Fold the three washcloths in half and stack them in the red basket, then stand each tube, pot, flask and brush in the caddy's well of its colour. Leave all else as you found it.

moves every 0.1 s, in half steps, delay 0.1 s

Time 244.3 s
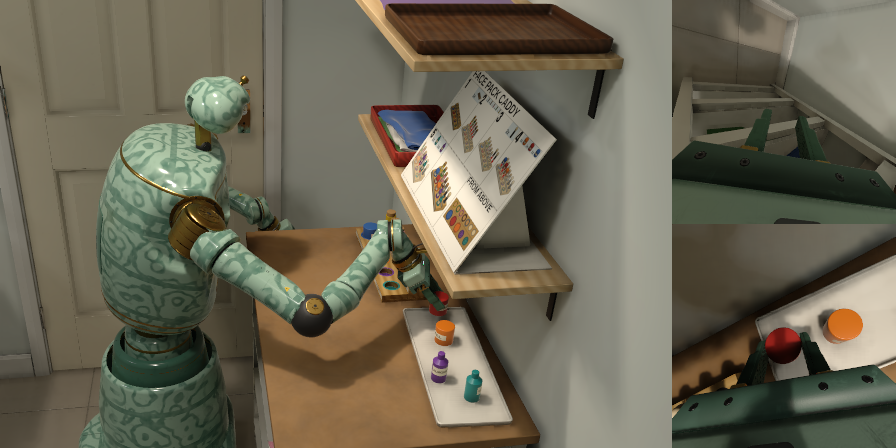C529 R570766638562579495491500400044e493743585 L480822774556582509581443514035e386758800

R421494532500484502500
R423496544500484502500
R427496556500484500500
R437498567500484500500
R444498577500484502500
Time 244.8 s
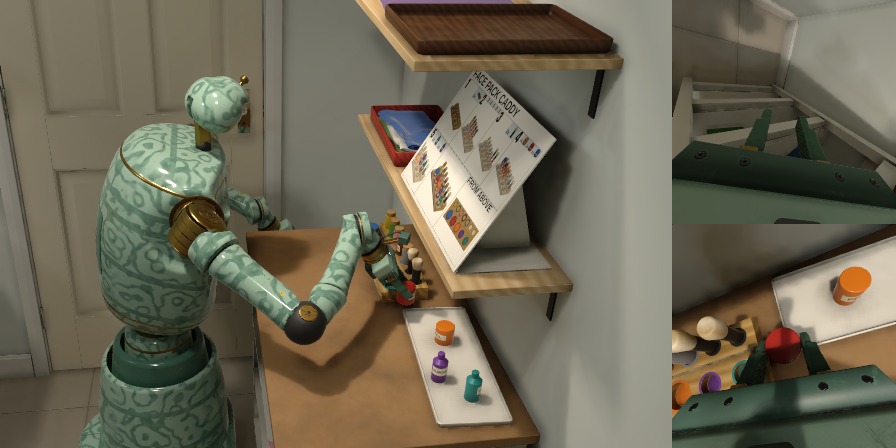C529 R551765650562578503505500400044e492745585 L480822774556582509581443513035e386758800

R458498583500484502500
R466498587500484500500e521514562
R474500587500484500500e519516566
R476500590502484500500
R480500592502486500500
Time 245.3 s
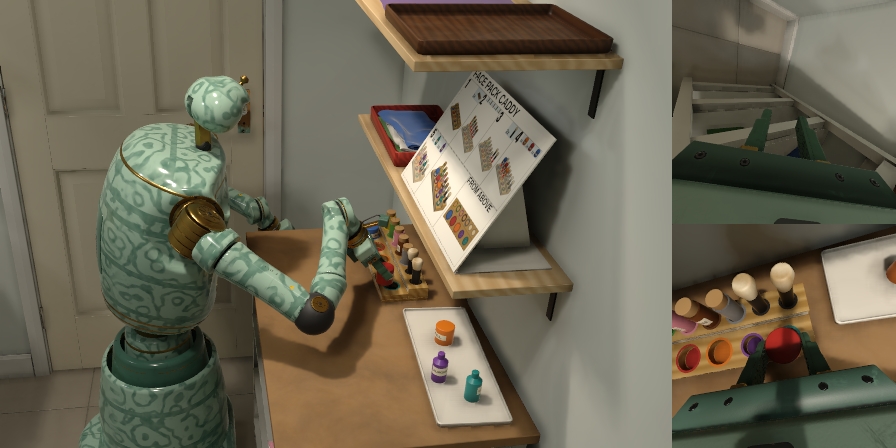C529 R542765672560579512520500402044e498748601 L480822774556582509581443513035e386758799

R484498592500488500500
R488498592500490500500
R492496590502490498500
R494496582502492498500
R498496574500494500500
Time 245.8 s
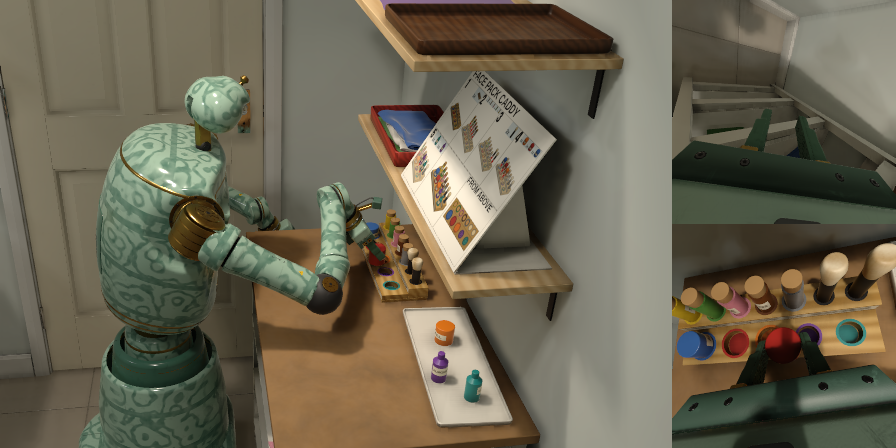C529 R539765696559579518529500404044e501747620 L480822774556582509581443514035e386758799

R501498566
R501500560
R503502548
R503502538
R503502530e493504528
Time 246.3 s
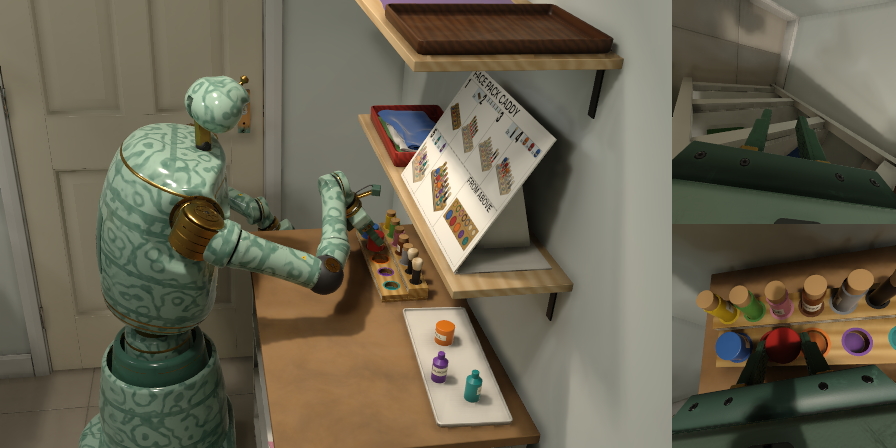C529 R539766712558579519531500405044e501744634 L480822774556582509581443514035e386758799

R502500522
R500500510
hold
hold
R500500500
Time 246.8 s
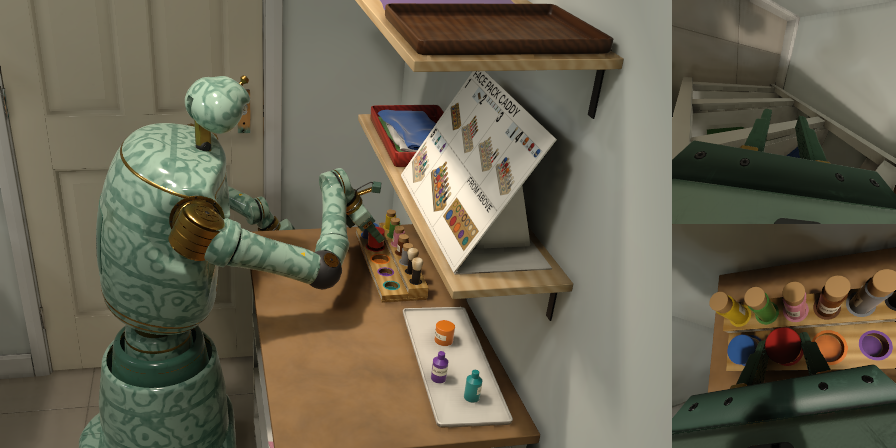C529 R540766716558579519531500405044e500745637 L480822774556582509581443514035e386758800

hold
R498500500
R496502500
R498506500
R500510500
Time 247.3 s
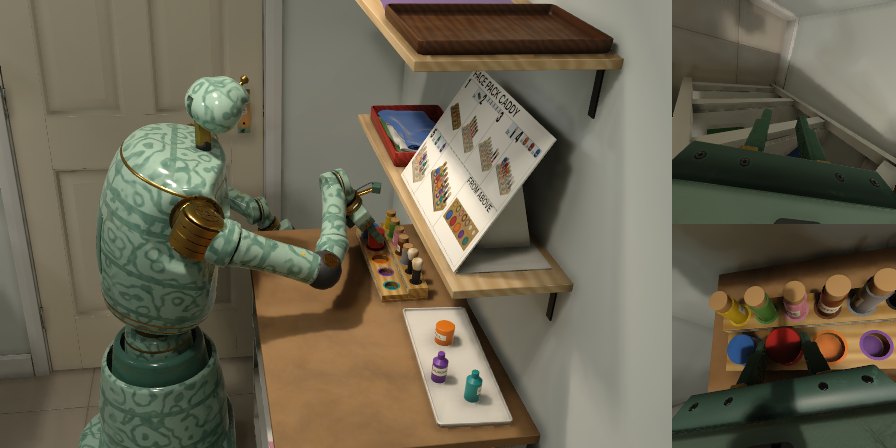C529 R540767716558579519531500405044e500745637 L480822774556582509581443514035e386758800

R500510500
R498508500
R498506500
R498506500
hold
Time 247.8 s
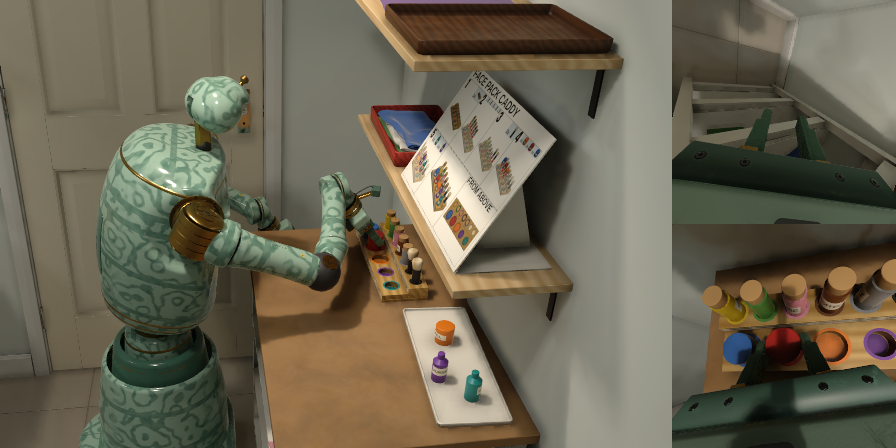C529 R540769716558579519531500405044e500746637 L480822774556582509581443514035e386758800

hold
hold
R500502500
R500508500
R498510500
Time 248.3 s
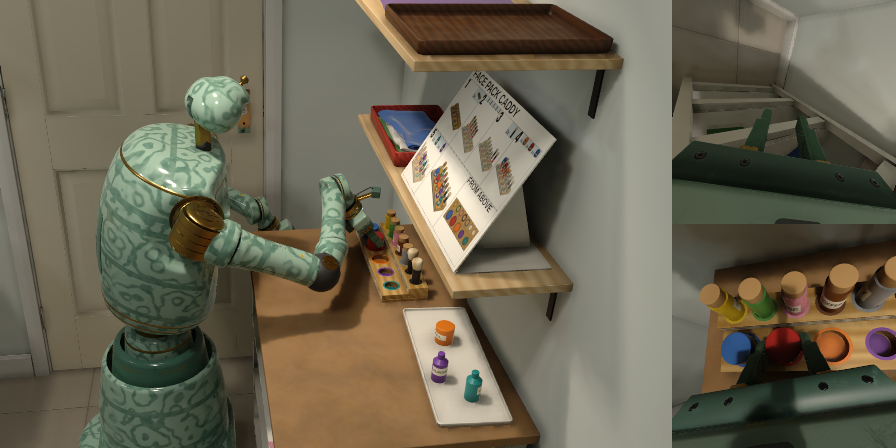C529 R540771716558579519531500405044e499747637 L480822774556582509581443514035e386758800

R498506498
hold
R500500500
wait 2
R498500500500500500510
R498500500502500500506
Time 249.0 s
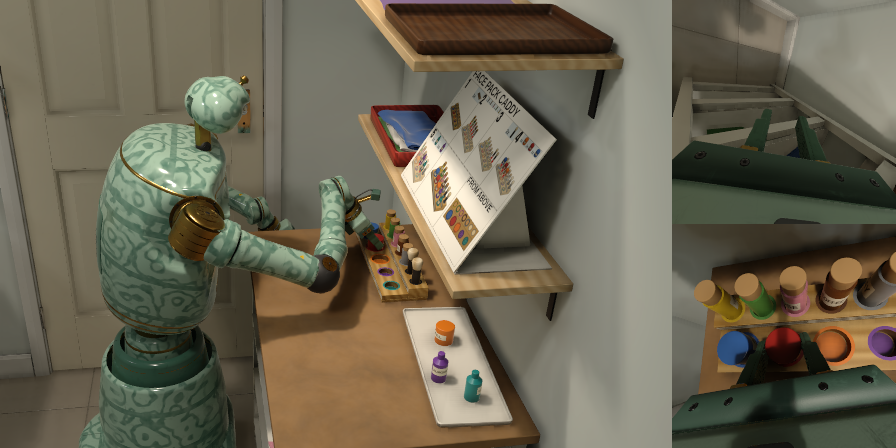C529 R540772716558579519531500405044e499747636 L480822774556582509581443513035e386758799

hold
R500498498500500500500
hold
R500498500
hold
hold
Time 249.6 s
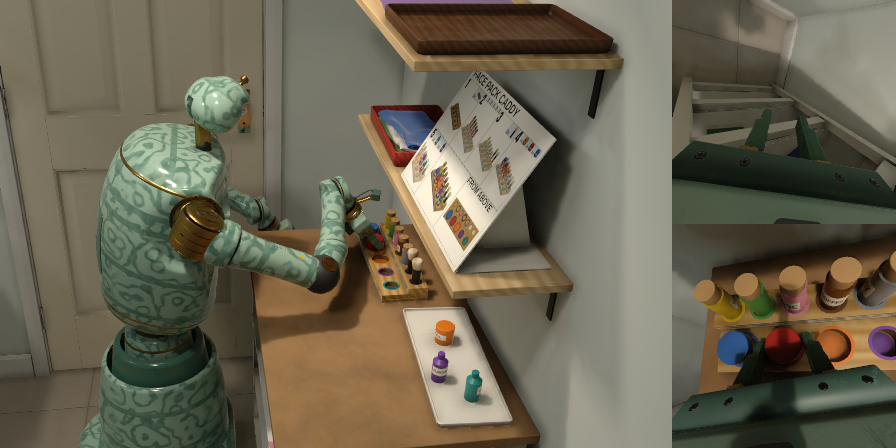C529 R540772716558579519531500405050e499747636 L480822774556582509581443514035e386758800

hold
R492490498
R484480496
R478470490
R476466483
R483470466
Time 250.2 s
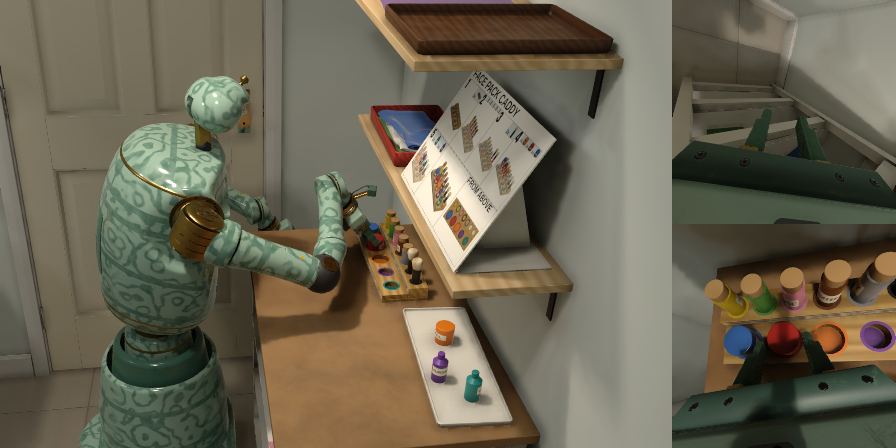C529 R536766714558579520531500405050e500747635 L480822774556582509581443514035e386758800

R491480446500502500500
R502492428500504500500
R508498414500506500503
R514500406498510500500
R518500402498512500500
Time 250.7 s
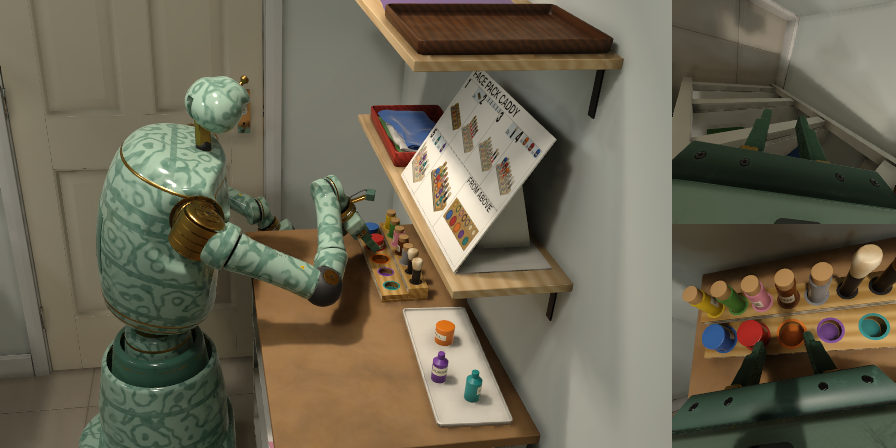C529 R536764695559578517527501404053e501748619 L480822774556582509581443513035e386758800

R526500403500512500500
R532502403500514498500e486504424
R536502405498514498500e482502430
R536500407498514500503e481498432
R536498407500514500500
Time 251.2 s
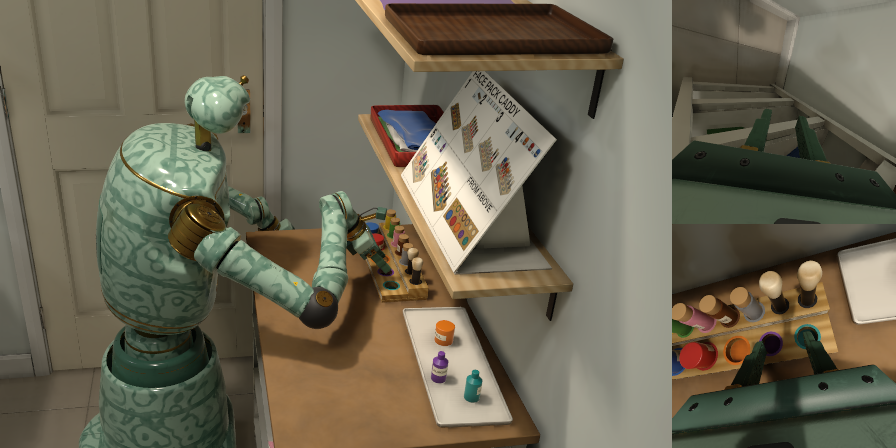C529 R544764670562578510516500401056e497748599 L480822774556582509581443513035e386758799

R536500405500516498500
R534500405500516498500
R532500407498516498500
R534498407498514498500
R536500407500514498500
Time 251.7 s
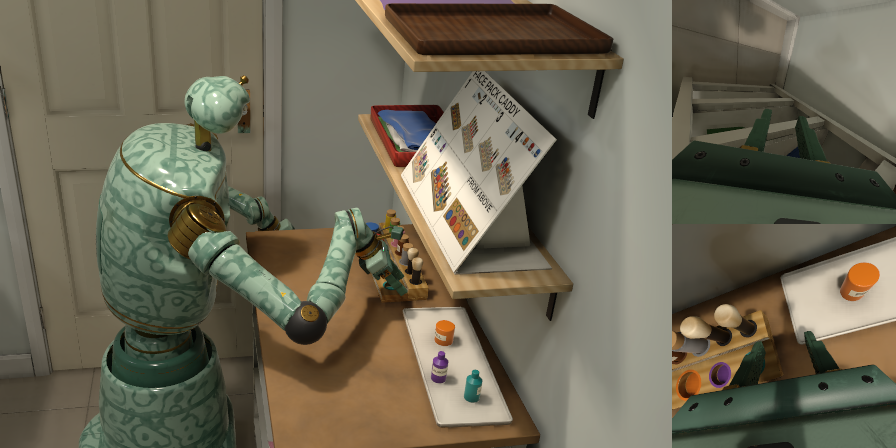C529 R553764645564577501502500400056e490745582 L480822774556582509581443514035e386758800

R536500411500512498500
R536498417500510500500
R536498427500506500500
R535498437500504500500
R533500447
